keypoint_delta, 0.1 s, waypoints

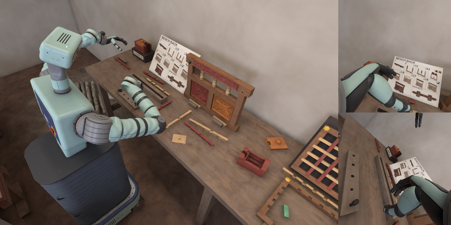R -191 857 1011, 15 98 16, 16 -18 97, 32, tips 13 17 105, 20 62 105, 5 62 105. L -303 661 1239, 79 57 -20, -25 0 -97, 69, tips 12 2 105, 20 -80 106, 5 -81 105. Base. Camera 1001, 0 72 69, 100 0 0

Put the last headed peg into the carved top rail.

R481519512467498472465514464t500500500i501498501m500501500 L500500499501500506499499497t500500500i500500500m500500500 B500501500
